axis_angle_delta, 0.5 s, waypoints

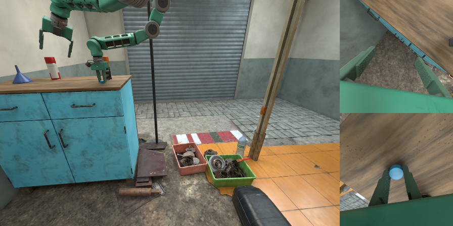R 309 -5 928, 0 0 -100, 99 14 0, 30. L 333 232 1135, 50 5 -86, -55 -75 -36, 102. Base. Camera -501 768 1128, 33 -85 -40, -93 -36 -1

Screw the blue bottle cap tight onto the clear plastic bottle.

right position: 0.4 -4.1 8.5; rotation: -0.01 -0.76 0.65 8.5; gripper: 2.0
left position: 0.0 0.0 0.0
base: 0.0 0.0 0.0
